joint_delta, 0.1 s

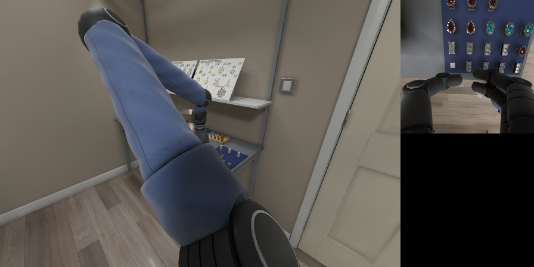R joints 131 20 97 112 52 26 -22, 319 -841 810, -2 -1 -100, -88 47 1, 19, tips 0 -21 159, 15 20 160, -15 20 161. Torso joints 432. Base. Head -72 22. Camera 82 -96 1285, 28 -88 -39, -95 -31 0

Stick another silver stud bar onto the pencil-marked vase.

R503507494505508495477501i500500500m500501500 E500500
